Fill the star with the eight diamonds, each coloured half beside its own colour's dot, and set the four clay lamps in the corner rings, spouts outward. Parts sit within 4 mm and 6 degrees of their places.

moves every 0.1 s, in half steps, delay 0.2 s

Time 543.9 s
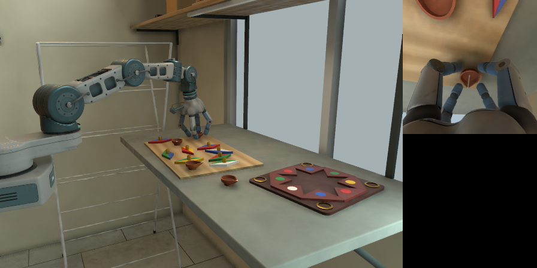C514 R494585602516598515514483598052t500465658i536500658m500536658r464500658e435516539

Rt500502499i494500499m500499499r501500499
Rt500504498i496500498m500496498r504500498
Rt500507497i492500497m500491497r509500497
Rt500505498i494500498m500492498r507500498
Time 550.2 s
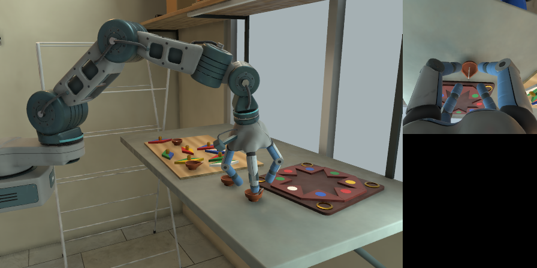C514 R531579445515598515509483598055t500463658i537500657m500537658r463500658e455494448

R474480549498502501500t500513500i488500500m500487500r512500500
R463484570498504504500t500503499i496500499m500496499r504500499
R451490592498504504500t500506498i492500497m500492497r509500497
R441496607498504504500t500502499i498500499m500498499r502500499
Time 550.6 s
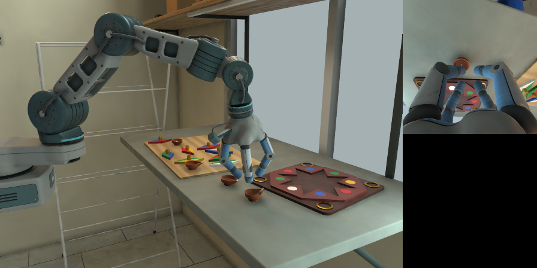C514 R527576452515598515510484598029t500476658i525500658m500525658r475500658e452490452

R437500614496506505500t500504499i495500498m500494498r505500498
R437500614497506507500t500503499i495500498m500495498r505500498
R438500613497506507500t500503499e459478575
R440500612496504505500t500498501i503500502m500503502r497500502
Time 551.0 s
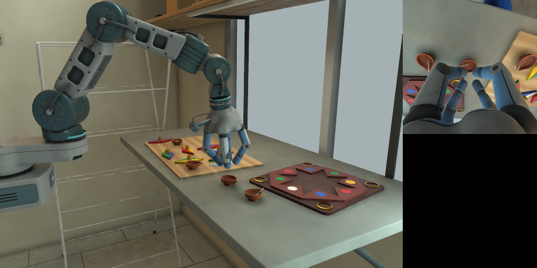C514 R515575475512598512514486598021t500480656i520500655m500520656r480500656e443482466

R439500615496504505500t500501500i500500501m500499500r501500500
R438498613498506504500t500498501i503500502m500503502r497500502
R438498613498506504500t500502499i497500499m500497499r503500499
R437500614496504505500t500497502i502500502m500503502r497500502
